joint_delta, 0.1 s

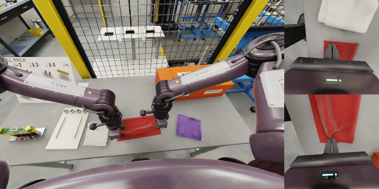R joints 102 29 -128 118 -58 -1 80, 352 -121 27, -7 0 -100, 100 7 -7, 3. L joints 102 26 -128 123 -57 -3 94, 320 103 29, -8 0 -100, 99 7 -8, 3. Torso joints 774. Base. Head -6 53. Camera 130 -7 627, 60 -6 -80, -10 -100 0

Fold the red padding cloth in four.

R487505508495493493493503 L476506513491488486491502 B500500500
